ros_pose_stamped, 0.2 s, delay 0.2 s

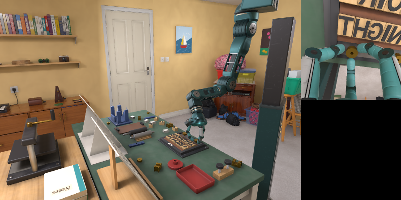R 175 394 37, 0 0 -100, 75 -66 0, 30, tips 0 -23 152, 20 12 153, -20 11 152. Base. Camera -231 1276 526, 62 -74 -26, -77 -64 -3
pose: {position: {x: 0.1752, y: 0.3938, z: 0.0369}, orientation: {x: 0.910, y: 0.415, z: 0.001, w: 0.001}}
gripper: {position: 0.0295}
thumb: {thumb_x: 0.0000, thumb_y: -0.0229, thumb_z: 0.1515}
index: {index_x: 0.0203, index_y: 0.0117, index_z: 0.1525}
middle: {middle_x: -0.0197, middle_y: 0.0114, middle_z: 0.1516}
base: {forward: 0.0000, left: 0.0000, turn_left: 0.000}

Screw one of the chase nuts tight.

pose: {position: {x: 0.1764, y: 0.3945, z: 0.0370}, orientation: {x: 0.650, y: 0.760, z: 0.001, w: 0.001}}
gripper: {position: 0.0311}
thumb: {thumb_x: 0.0000, thumb_y: -0.0237, thumb_z: 0.1524}
index: {index_x: 0.0211, index_y: 0.0116, index_z: 0.1520}
middle: {middle_x: -0.0203, middle_y: 0.0122, middle_z: 0.1526}
